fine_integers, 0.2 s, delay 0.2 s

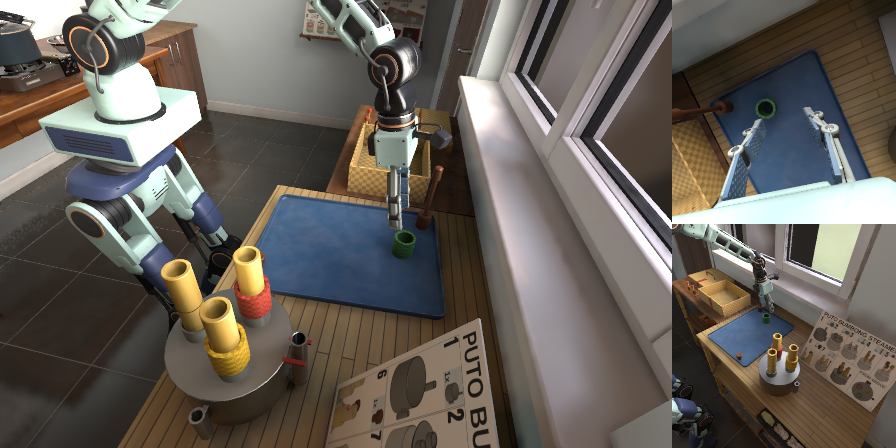R 676 -87 166, 21 -3 -98, -14 -99 0, 67. Base. Camera 634 -643 586, -12 75 -66, 98 20 6
67580,-8723,16624,31026,-2141,3263,6703,0,0,0

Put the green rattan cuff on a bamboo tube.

70724,-4516,11668,31240,-119,3285,6703,-4,-4,0
